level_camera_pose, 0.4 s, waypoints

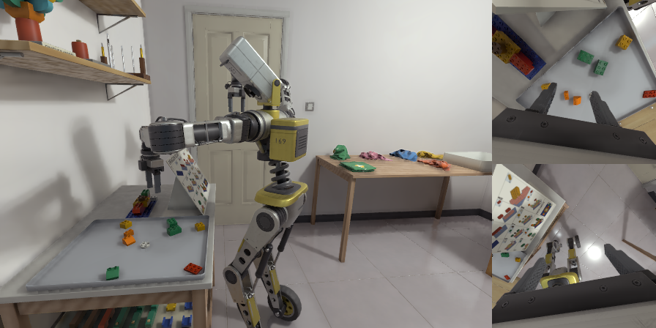R -52 37 1388, 0 100 0, 54 0 84, 110. L -358 324 877, -1 100 0, 69 0 -72, 64. Base. Camera 503, 0 25 97, 100 -1 0
R487509597500600500554500584110 L410581469499600500569500428064 B500500500

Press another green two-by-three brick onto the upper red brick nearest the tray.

L422606473500600499556500417064
